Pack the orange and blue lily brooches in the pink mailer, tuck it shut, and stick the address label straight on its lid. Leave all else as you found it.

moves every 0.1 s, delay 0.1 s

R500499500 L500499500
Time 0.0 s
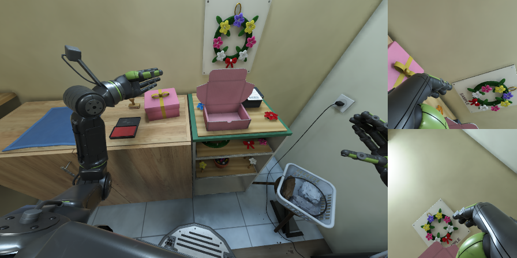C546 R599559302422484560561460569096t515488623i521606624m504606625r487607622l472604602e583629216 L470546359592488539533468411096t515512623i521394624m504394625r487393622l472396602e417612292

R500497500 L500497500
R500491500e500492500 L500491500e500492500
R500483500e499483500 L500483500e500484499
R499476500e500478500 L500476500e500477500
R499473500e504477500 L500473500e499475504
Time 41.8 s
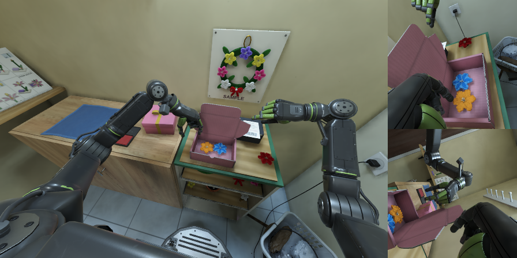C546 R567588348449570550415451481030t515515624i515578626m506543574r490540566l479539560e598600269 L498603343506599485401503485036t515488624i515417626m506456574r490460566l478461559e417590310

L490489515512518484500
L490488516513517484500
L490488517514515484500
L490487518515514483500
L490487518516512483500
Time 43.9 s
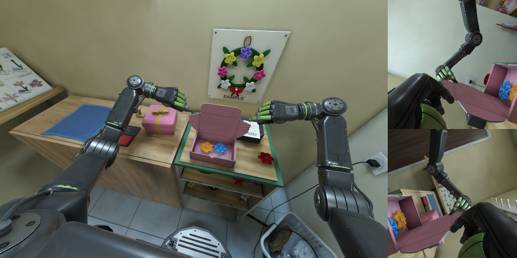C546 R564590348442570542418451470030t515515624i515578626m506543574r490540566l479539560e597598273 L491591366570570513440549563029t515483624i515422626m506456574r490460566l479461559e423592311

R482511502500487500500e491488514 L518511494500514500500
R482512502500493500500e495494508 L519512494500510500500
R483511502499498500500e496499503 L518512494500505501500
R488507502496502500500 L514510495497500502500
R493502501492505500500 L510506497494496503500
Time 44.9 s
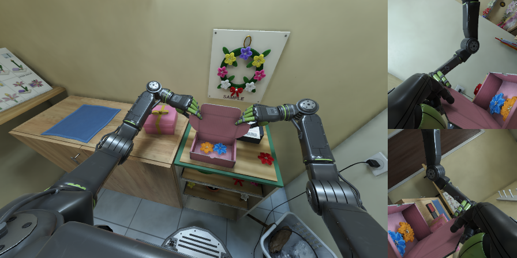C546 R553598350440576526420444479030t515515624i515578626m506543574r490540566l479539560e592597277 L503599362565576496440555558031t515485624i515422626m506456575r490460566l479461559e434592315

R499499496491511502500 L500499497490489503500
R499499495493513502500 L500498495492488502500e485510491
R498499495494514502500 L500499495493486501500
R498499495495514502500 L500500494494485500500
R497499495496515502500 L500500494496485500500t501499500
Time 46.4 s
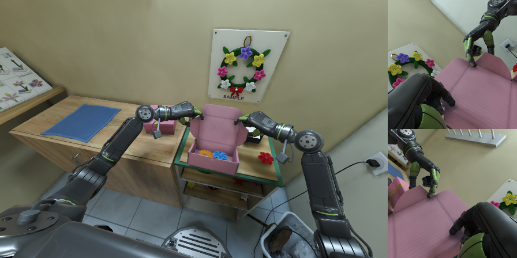C546 R548597346462576553442436550023t513518624i516569624m506543573r490540565l479539558e594617250 L505599357558576528425564484023t514481624i516430624m506456572r490460564l479461557e413608293

R491501498505512503500t502504500i499503501m500500497r500500497l501501497 L509502493503487495500t502506501i499489501m500500502r500500502l500500502
R492500499503507502500t503499500i499509501m500500497r500500497 Lt504507501i499487501
Rt504498500i499509501m500500497r500500497l500500498 L504501498500498499500t506503501i498491501m500500501r500500501l500500501
R497500500t505494501i499511501m500500505r500499503l500500502 Lt508501501
R498501500500500500500t506495501i500507501 Lt509499501
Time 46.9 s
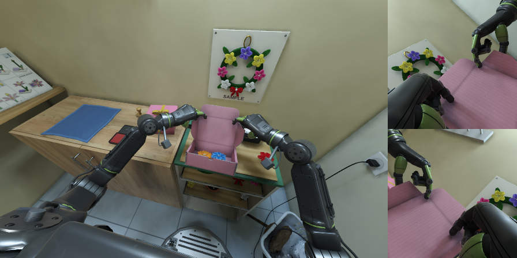C546 R546597346468572562451431554024t511518624i516571625m506543568r490540561l479540555e588623245 L507599356558572539431569476034t510487624i515420625m506456573r490460565l479461559e413613287

Rt506497501l500500503
Ri500501500r500500502 Lt508496500i500500499
R500499499500500500500t505502500r500501501l500500502 L500499499500500500500t507495500i501501499
Rt505504500r500501501 Lt506494499i500502499
Lt505493500i500502500
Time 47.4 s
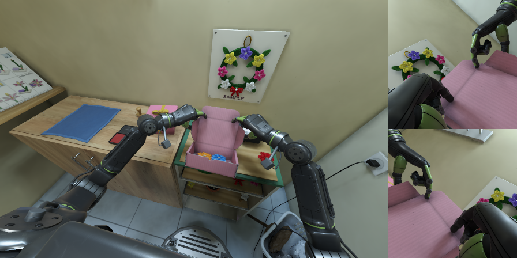C546 R546597346468571562452431554035t514511624i515578625m506543574r491539565l479539558e588623245 L507599355558572539431569476037t516489625i515418625m506456574r490460566l479461560e413613287

Rt505505500r500501501 Lt504492499i500503500
Rt504506500
Rt504507500 Lt503491499i500503500
R498499500501500500500t504508500 L502499499501500500500
R498498500503500499500t504508500 L502498499503500499500t502492500
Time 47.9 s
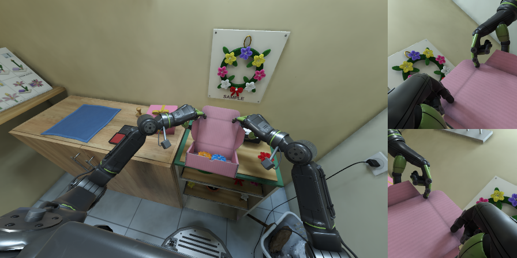C546 R547597346468571562452431554034t515512624i515578625m506543574r491540566l479540559e589623245 L507599355558571540431569476033t516487624i515421625m506456574r490460566l479461560e413613287

R498497501506499498500t504509500 L502496500506500498500t503492500
R498496502508499498500 L502496501508500498500t503491500i501502500
R498496503510499498500t504509500 L502496501510499498500
R498496503511499497500 L503496501511499497500
R498497504512499497500t505508499 L503496501512499497500i500499500
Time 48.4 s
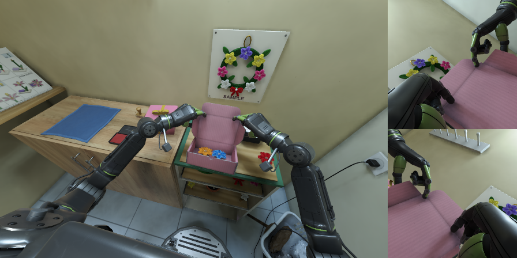C546 R547595348470563571448426544032t514514625i515579625m506544574r491541566l479540559e589623243 L507597357559563550434574485030t515485624i515423625m506456574r490460566l479461560e412614285

R498497504512499497500t505508499i500499500 L503498501512500497500
R498498504512499497500 L503499501512500497500
R498500503512499497500 L503500502512500497500
R498501503511499497500 L502501502511499497500
R498502503510499498500 L502503502510499497500
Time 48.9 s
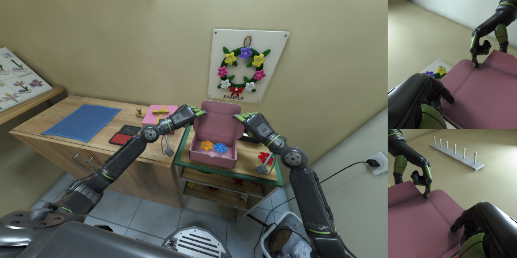C546 R547593350472548583443422526030t515516624i515578625m506544574r491541566l479540559e590623241 L508595359562547563438579501031t514485624i515422625m506456574r490460566l479461560e411615283

R499503503508499498500 L503503501508500498500
R498503502506499499500 L503503500507500499500t505493499
R498502501504500499500 L503503499505500499500
R498502500503500500500
Rt505506500 L502501499
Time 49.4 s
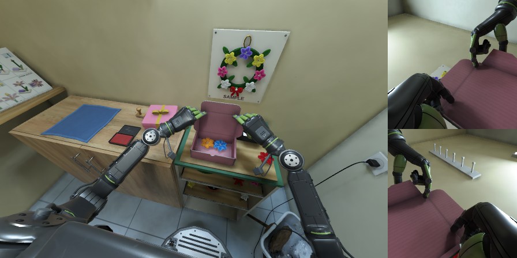C546 R547594352473538588441421517030t515516624i515578625m506544574r491541566l479540559e590624239 L508596360562537569441580510030t515484624i515422625m506456574r490460566l479461560e414619279

R497501500 Lt505494500
hold
hold
R497501500 L503501498t505494500
R496502500t505505500 L504502498
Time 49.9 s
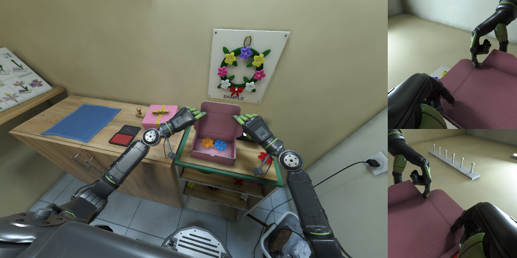C546 R547594352473538589441421516030t515516624i515578625m506544574r491541566l479540559e589624239 L508596360562537569441580510030t515484624i515422625m506456574r490460566l479461560e415619279

R494502499 L505502497
R493502499t506505499 L506502496t505494499
R492502499 L507502496
R492502499 L507502496
R492501499 L506501496
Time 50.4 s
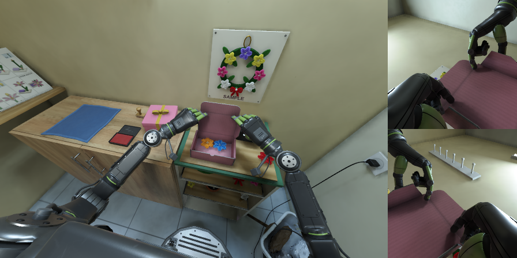C546 R546595352473538589441421516030t515516624i515578625m506544574r491541566l479540559e588625239 L509597359562537569441580510030t515484624i515422625m506456574r490460566l479461560e415620279

R493501499 L506501496t505496500
R494501500 L505500496
R495500500t506504500 L505500497
Lt506496500
R496500500500499500500
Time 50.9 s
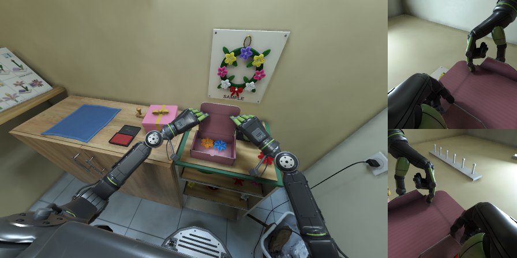C546 R544595351473538589441421516030t515516624i515578625m506544574r491541566l479540559e588625239 L511597358562537569441580510031t514485624i515422625m506456574r490460566l479461560e415619279

Rt506504501 L503501498
Lt507495500
hold
R501501500 L499501500
R505500499 L495500501
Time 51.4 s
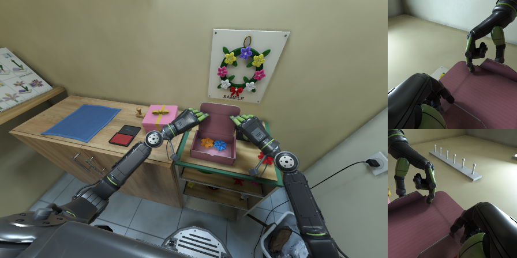C546 R544595351473538589441421516030t515516625i515578625m506544574r491541566l479540559e588625239 L511597358562537569441580510030t515485624i515422625m506456574r490460566l479461560e415619279

R509498498499499500500 L491498502
R512495496498499500500t504502499 L488496502499501501500t504497500
R514491495495498500500 L486491502496502502500t502498500e481485508
R514489494492497500500t501500499i500501500 L484486501493504503500t499500500e473475514
R515489494490497501500t498499500 L483487501490505505500t496503500e473472516
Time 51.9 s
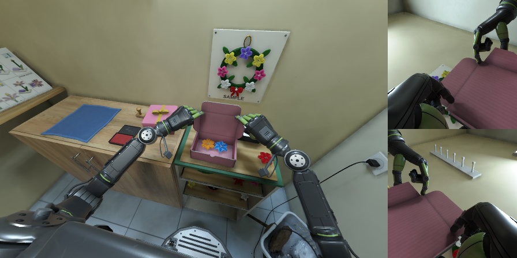C546 R550593349471542586441422519027t520519624i515578625m506544574r491541566l479540559e593623238 L505595359563541566440579509027t521481624i515422625m506456574r490460566l479461560e411617280

R516490494488496501500t496497500 L482490502488506506500t495504500e477472515
R517492494485495500500t496497500 L482492503486506506500
R517493494484494500500t497498500 L482493503486506507500
R516495494484494501500 L483494504486506507500
R515496494485495501500t499499500 L484494504486507507500
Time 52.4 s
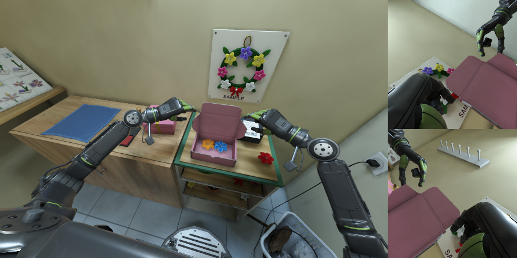C546 R558590346464562569439428533030t516516624i515578625m506544574r491541566l479540559e605613241 L495592360563562546431572498030t516484624i515422625m506456574r490460566l479461560e399602287

R515498494486495500500 L485494504486507506500
R513498495487495500500 L486495504488505506500
R510499496489496500500 L489496503490504505500
R507499497492497500500 L492497502493503503500
R504499498495499500500 L496499500497502502500
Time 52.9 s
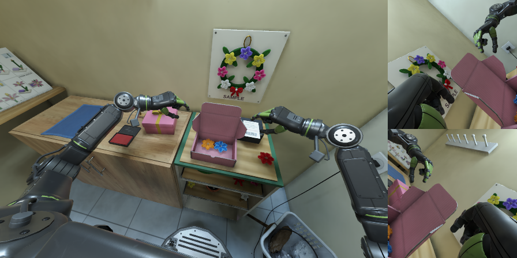C546 R565590343459576549436437544031t515515624i515578625m506544574r491541566l479540559e612604245 L488590362560577524423563490031t516485624i515422625m506456574r490460566l479461560e398593294

L499499499
L500498499500500500500
hold
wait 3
R501499499
hold
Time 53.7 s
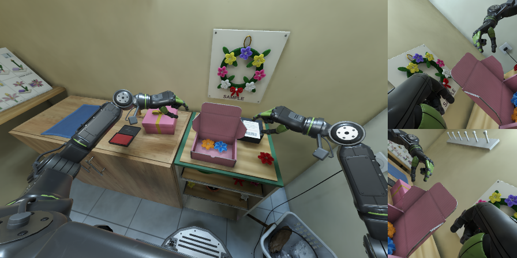C546 R566590343458578547436438546031t515515624i515578625m506544574r491541566l479540559e613603246 L487590362559578522422562490031t516485624i515422625m506456574r490460566l479461560e398592295

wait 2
Lt499501500i500499500m500500501
Lt499507501i501492502m500499510r500500503l500501501
Lt500515501i503485501m498487533r499498526l502503513
Lt500518500i505478499m498459547r496473551l499491538
Lt501518498i505480497m498446540r496440551l494459547
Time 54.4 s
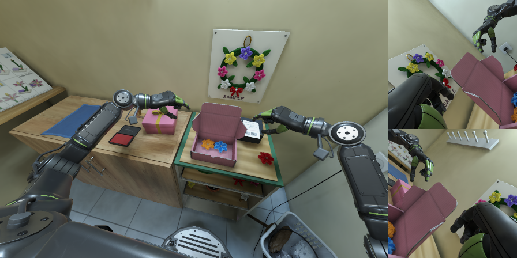C546 R566590343458578547436438546031t515515624i515578625m506544574r491541566l479540559e613603246 L487590362559578522422562490041t515491625i516414627m506456586r490461572l479462563e398592295

Lt500512498i503487498m500455519r497440530l491438531
L500499499t500510498m500477503r501461507l494445507
Lm500486499r502486498l498469493
Lr501491498l500488494
Lm500494500
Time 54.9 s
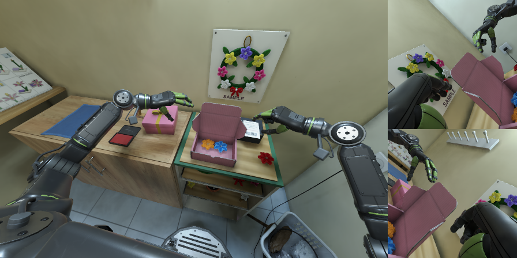C546 R566590343458578547436438546031t515515624i515578625m506544574r491541566l479540559e613603246 L487590362559578522422562490096t515512623i521394624m504400625r488399623l472400605e398592295

Ri500501500
Rt499494501i501507501m499501509r499499503l500499501 Lr500499500
Rt499485501i503515501m498512532r499500522l502495511
Rt500477500i505522500m498541548r496523549l499507536
Rt500478498i505520498m498554540r497557552l495538548
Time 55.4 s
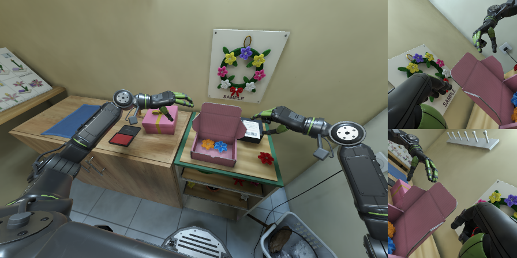C546 R566590343458578547436438546047t515506625i517589627m505547595r490538579l480536565e613603246 L487590362559578522422562490096t515513623i521394624m504394625r488393621l472398604e398592295

Rm499549520r498560533l489565532
Rm500529503r500546508l493554511
Rm500513500r501518498l498529496
Rr500509499l502510496
Rl501507496
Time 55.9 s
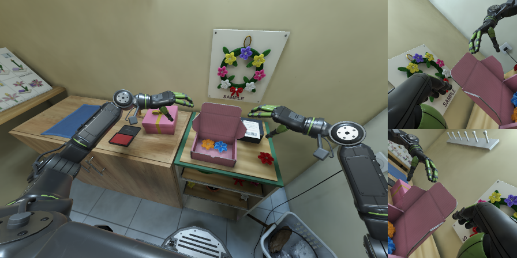C546 R566590343458578547436438546096t515488623i521605624m504605625r487603622l471599605e613603246 L487590362559578522422562490096t515513623i521394624m504394625r488393621l472398604e398592295

Rr500503500l500505497
hold
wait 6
R500499499497501502500t500510502i500490501m500490500r500489500l500490505 L501500499497499500500t500485501i500513501m500511500r500511500l500510505
R500500500494502504500t500512502i500488501m500488500r500488500l500489505 L501501500493497500500t500483501i500515501m500512500r500513500l500511505
R500501502491503507500t500514501i500487500m500489500r500489500l500489505 L501501501489496499500t500485501i500514500m500512500r500512500l500511505
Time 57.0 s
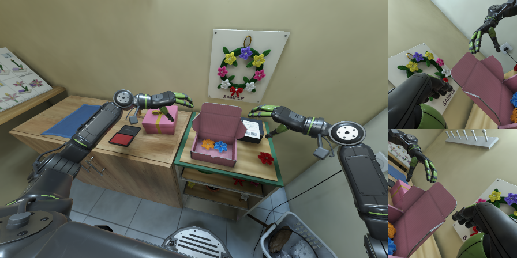C546 R566590343457578545438438548093t515492624i521599626m504601626r487601622l472597606e613603246 L488591362559578520422562487090t515505624i521402626m504399625r488399622l472403606e398592295

R500502503488505509500t500511500i500489500m500489500r500489500l500488502 L502502502486495499500t500488500i500511500m500512500r500512500l500512502
R501502503486505509500t500509500i500488500m500488500r500489500l500488500 L503503502484494499500t500486500i500513500m500512500r500512500l500512500
R501502503485505509500t500510500i500488500m500488500r500489500l500490500 L503503502484494499500t500487500i500513500m500512500r500512500l500510500
R501502503485506510500t500511500i500489500m500488500r500489500l500497499 L503503502483494499500t500489500i500512500m500512500r500512500l500502499
R500503503485506510500t500509500i500495500m500489500r500488500l500496500 L503503502483494498500t500498500i500505500m500511500r500510500l500503500
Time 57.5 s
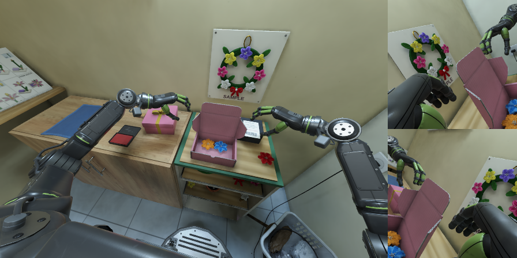C546 R566592344449580532451443565061t515508625i521582626m504584626r487585622l473579609e613601248 L489593362559581506425557465052t515486624i521420625m504416625r488416621l472421609e399590297

R500503504486505510500t500509500i500495500m500494500r500495500l500497500 L502503502484494498500t500498500i500504500m500505500r500505500l500503500
R501503504486505510500t500503500i500496500m500495500r500495499 L502504502484494499500t500502500i500501500m500499500r500503500
R501503503485506510500t500503500 L502504502483494499500t500493499i500505500m500500499
R500503503485506510500t500503499m500497499 L502504502483493499500t500497500i500501500m500503500e501494505
R500503503486505509500t501512498i500494499m500496499r500499500 L502504502484493499500t500490498i500505499
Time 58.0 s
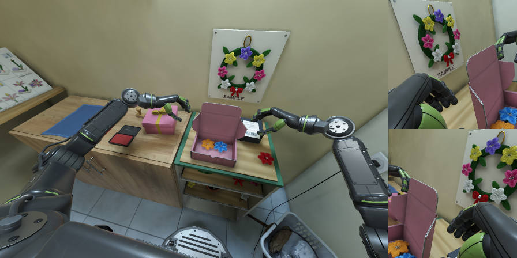C546 R566594346435575514470458586040t515518625i521573625m504573626r487574621l473576609e613600251 L490595363561578485432541439038t515480624i521429625m504424625r488426622l472424609e400589299

R501503503486505509500t500502500i500500499m501500500 L502503502484494499500t500501500i500498500
R501503503486505510500i500501500m500501500 L503504501483494499500
R500504503485506510500 L503504502483494499500
R500504502485506510500 L502504502484494499500
R501503502486505510500 L502504501484494499500
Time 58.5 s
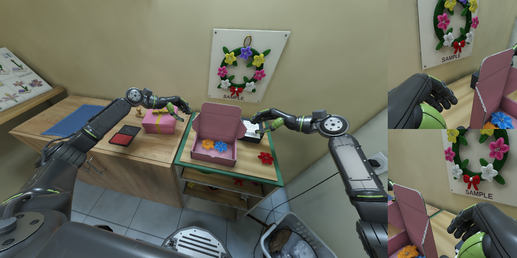C546 R565596348423564502486479597036t515522625i521573625m504572625r487573621l473575609e612600253 L492598364565570469441520422036t515479624i521428625m504427625r488426622l472424609e402587302

R499503503487504509500 L504504500485495499500
R497504503488504508500 L506505500487496499500
R493505503490503506500 L509505499489497499500
R490506502492502505500 L511505497492498500500
R485506502495500503500 L515506495495500500500
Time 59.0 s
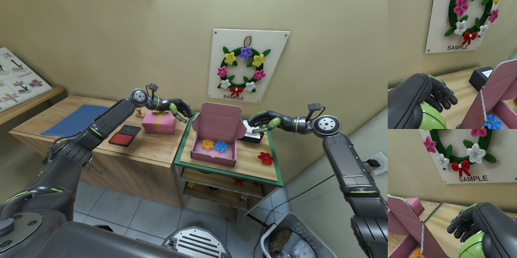C546 R563598349414551495494500600036t515521625i521573625m504573625r487573621l473575609e610600255 L495600364569559458448500415037t515479624i521427625m504427625r488426622l472424609e404587304

R483506502498499501500 L516506494
R484503501 L514503494499501500500
R487500499500499500500 L511501494500501500500
R489499498 L509499494
R489499498501498500500 L509499493500501500500
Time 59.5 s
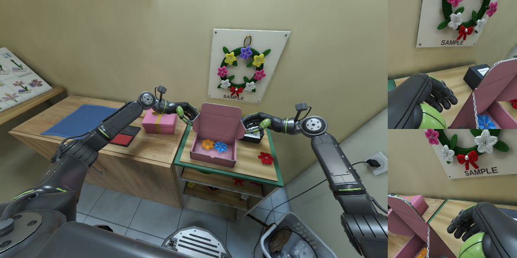C546 R556600350413549492493503600037t515521625i521573625m504573625r487573621l473575609e607601258 L502603362568558455447497415037t515479624i521427625m504427625r488426622l472424609e408589305

R488499497 L509499493500502500500
R488499497500498500500 L509499494500503500500t500500501
R488499499500497500500 L510499495500504500500
R488499500500496501500t501500499 L511499495500504500500
R488499501500495501500 L511499496500504499500
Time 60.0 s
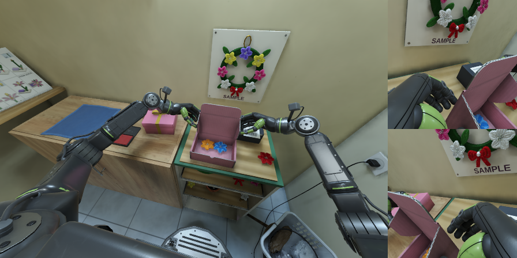C546 R550600349414549489489503599037t514521625i521573625m504573625r487573621l473575609e606602259 L507603359566558452443497418037t514480625i521427625m504427625r488426622l472424609e411590307

R489498502500495500500 L509499497500504499500t501499500e509498506
R493498501500497500500t502501500 L505499498500503500500
R497499500
L501499498
Lt502499499
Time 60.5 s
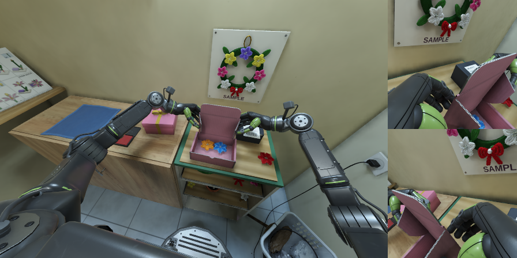C546 R546600350414549483482503598038t514520624i521573625m504573625r487573621l473575609e603602263 L510603358563558448438497421037t514480625i521427625m504427625r488426622l472424609e414589309

R499499499501501500500t502500500i500495500m500496500r500496500l500495500 L501499499501499500500t501498499i500505500m500505500r500505500l500505500
R496499497502508499500t501499500 L501499497502493500500
R494499494503516498500i500495500m500496500r500495500 L502499494503488500500t501500500i500505500m500505500r500505500
R493498495502518499500i500495500m500496500r500496500l500495500 L503498494503486499500i500505500m500505500r500505500l500505500
R495498498501516500500i500495500m500496500r500496500l500495500 L504498497501485499500i500505500m500505500r500505500l500505500
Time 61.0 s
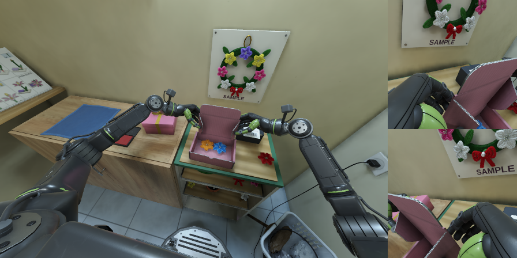C546 R545601349414551497497500600035t514518624i521568625m504568625r488569621l472571609e605604258 L511603357569559458448499415032t514479624i521433625m504433625r488431622l472429609e410589307

R497499502500514501500i500495500m500496500r500496500l500495500 L503499500500486500500i500505500m500505500r500505500l500505500
R498499503500512501500i500495500m500495500r500496500l500495500 L503499501500489500500i500499500m500505500r500505500l500506500
R498499502500509500500i500495500m500496500r500496500l500495500 L503499501500492500500m500505500r500505500l500506500
R498499501501506500500i500495500m500495500r500496500l500495500 L502499501500494499500t501498500i500501500m500501500r500506500l501506500
R499499501i500495500m500495500r500496500l500494500 Lt502487498i500508498m500501499
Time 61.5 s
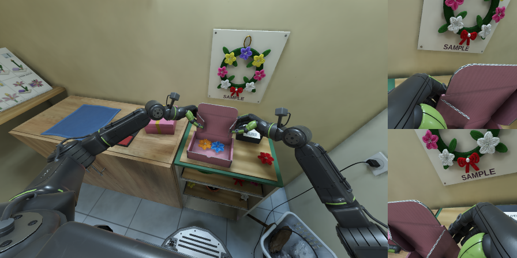C546 R544600351415550516518500598027t514519624i521560626m504562625r488563621l472563609e606606253 L513603358576559473466500406028t514480624i521434626m504439626r488439622l472438609e406589304

R499499500500500500500i500494500m500495500r500496500l500494500 L501499500500500500500t503477494i500514496m500503497
Ri500499499m500495500r500496500l500494500 Lt503471492i500515495m500506497r500504498
Ri500500499m500495500r500496500l501495500 Lt502479493r500504498
Rm500495500r500495500 L500499499t500494499i499508498m500504500r500502499l500503500
Rt501509499i500496499m500499499r500493500 Lt499497500i499509498m500504500l500504500
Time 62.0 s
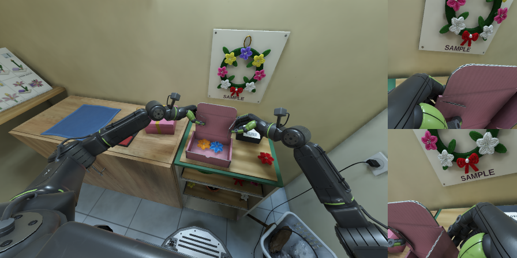C546 R543600352415550516519500598025t514517624i521557625m504555626r488557621l472554609e605607253 L513603359577558473467500406004t516463621i521444623m504443623r488444621l473441609e407589304

Rt501512499i500495499l500499500 Lt500494499i499510497
Rt501513499i500494499m501499498l500499500
Rt501509499m501497499r500498500l500498500 Lt501488497i500511497m501505499l500504500
Rt501507499i499494499m500496499r500498500 Lt500488496
Rt501507499m500496499r500498500l500498500 Lt500487496m500505499
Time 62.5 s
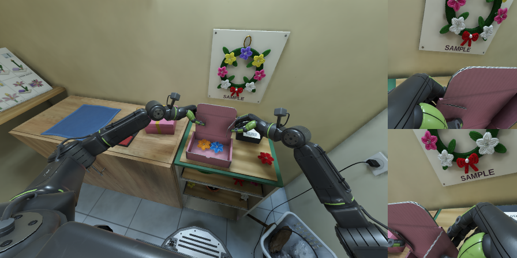C546 R543600352415550516519500598017t514523624i521554625m504555625r487550622l473552609e605607253 L513603359577558473467500406004t515465623i521446624m504446624r488445620l472446610e407589305

Rt502508499i499494498m500496499r500498500l500498500 Lt500484495i499511496m500505498
Rt502510499i500493498m500496499r500498500l500498500 Lt501482494i499512495m500506498
Rt502511498i500493498m500495499 Lt501479492i499513494m501506497r500501500
Rt502513498i500492498m500495499 Lt501478491i499514493m500507496
Rt502514497i499491497m500494498 Lt501476491i498515494m500509496l500502500
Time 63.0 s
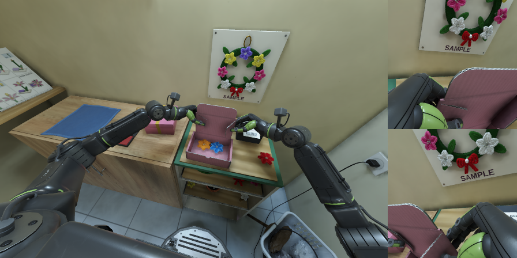C546 R543600352415550516519500598011t514525624i521551625m504551625r487547622l472549609e605607254 L513603359577559473467500406003t515466623i522447625m505447625r488445620l473448610e407589305

Rt502515497i499491497 Li498516494r500501500l500503500
Rt502515496i499490496m501494498 Lt501484494i499510496m501506497l501501499
Rt502516496i499489496 Lt501496499i501503499m501501499r500499500l501500500
Rt502516496i499489496m501494499 Lt500501500i500498500m500498500r500498500l501498500
Rt501517495m500495498 Lt500503500i501496500m500496500r500495500l501498500
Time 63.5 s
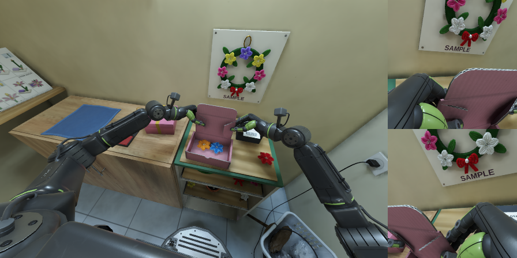C546 R543600352415550516519500598003t515529624i521548625m504548625r487547622l472549609e605607254 L513602359577558473467500406005t515467624i521447625m504447625r488446620l473448610e407589305

Rt501519495i499488495m500494498 Lt500506500i501490500m500490500r500492500l500492500
Rt501520494 Lt500520500i500476500m500482500r500480501l500474499
Rt501520494 Lt500521499i499479500l499475500
Lt500520499i499486500m500486500l500486500
Lt500512499r500495500l500494499
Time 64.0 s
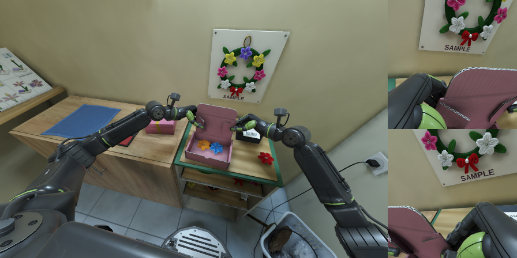C546 R543600352415550516519500598000t515531624i520545624m504545625r487547622l472549609e605607254 L513603359577559473467500406040t515484624i522427625m504431625r488428621l473427610e407589305

hold
Lt500501500
Lt501497501r500499500
Rt500520493 Lt501495501
Lt501493501
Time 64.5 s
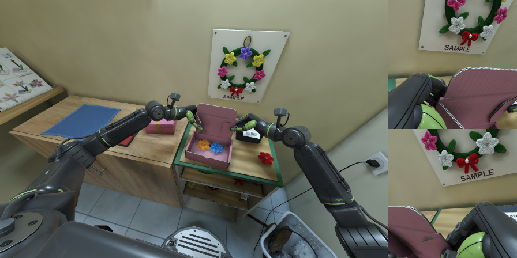C546 R543600352415550516519500598000t515531624i520545624m504545625r487547622l472549609e605607254 L513603359577559473467500406057t515496623i521423625m504424625r488423621l473421609e407589305

Lt500493501
Lt500493500
Lt500494500
Lt500495500
Lt500496500
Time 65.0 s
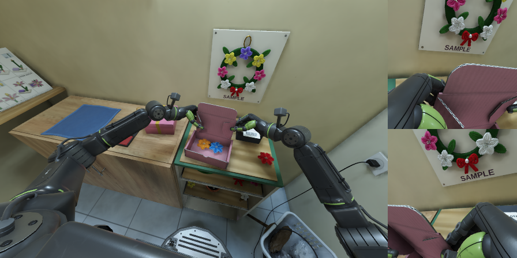C546 R543600352415550517519500598000t515531624i520545624m504545625r487547622l472549609e605607254 L513603359577559473467500406049t515487624i521423625m504424625r488423621l473421609e407589305

Lt500496500
Rt499520493 L498498500
L491497502t499498500
L482494504
Rt499522492i500489495 L472492506
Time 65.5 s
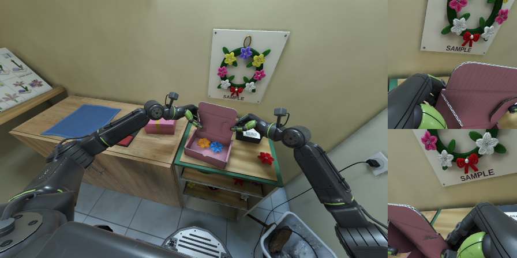C546 R543600352415550517519500598000t515531624i520545624m504545625r487547622l472549609e605607254 L511602359577559473467500406046t515484624i521423625m504424625r488423621l473421609e406589304

Rt499525490i500488494 L466489508501500500500t500500501
Rt499528489i499486493m501496498 L464487508502499500500
L469485506505499501500t500501500
Rt498520493i500489495m500498499 L484480501511498502500
Rt499523491m500495497 L500474496516497503500t500499499
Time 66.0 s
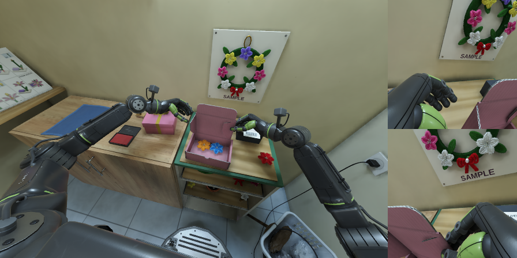C546 R543600352415550516519500598000t515532624i522546624m505546625r487547622l472549609e605607254 L494596364576561478469505405046t514485625i521423625m504423625r488423621l473421609e397584299

Rt498519493i498490496m500494497 L514468491518496503500
Rt500521492i500486494 L523466488518496503500
Rt500524490i501484492m501493496 L530465487518496503500
Rt501526489i501484492m501493496 L533465488518496503500
R501500500t500527489i499487493 L533468490519496503500
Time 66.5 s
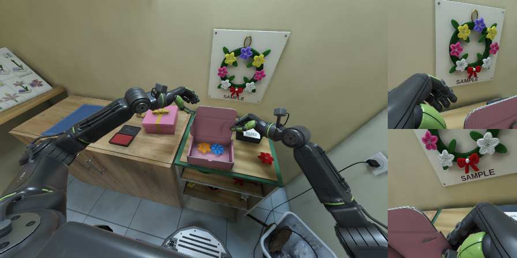C546 R543600352415550516519500598000t514532624i521546624m505546625r487547622l472549609e605607254 L504580360574568505474534410045t515483624i521423625m504423625r488423621l473421609e397582301

Rm500492496 L534471493519496503500
L535477497519496503500e535508520
L536482500518496502500
Rm497490494 L534489503518497502500
L530494505516497502500
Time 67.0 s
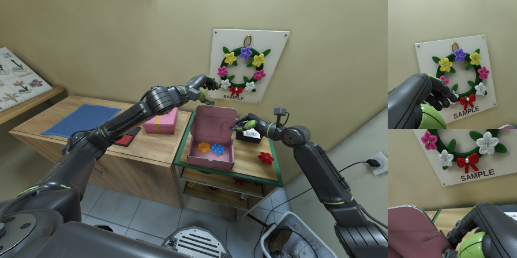C546 R543600352415550516519500598000t515533624i520546624m508547626r487547622l472549609e605607254 L522566360569564533479562425045t515483624i521423625m504423625r488423621l473421609e414586311

L524499504513497501500
L516500502509498501500
L507500501
L501499500502500500500
hold
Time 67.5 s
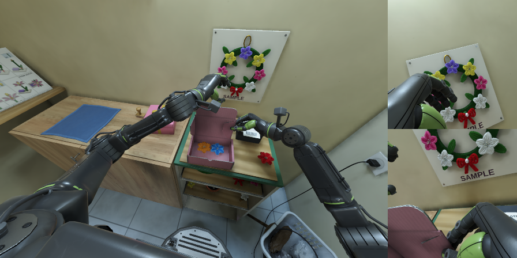C546 R543600352415550516519500598000t514533624i520546624m507547625r487547622l472549609e605607254 L531566362567559546480574436045t515483624i521423625m504423625r488423621l473421609e426591313

hold
L500499499
Rt501523491i499487494
Rt500511497i500494498m499495498 L495499500500499501500
R501499499t500499500i500501500m500501500 L488499502500498501500
R502499498t499497500i500504501m501503500r500503500l500503500 L481499504500497502500
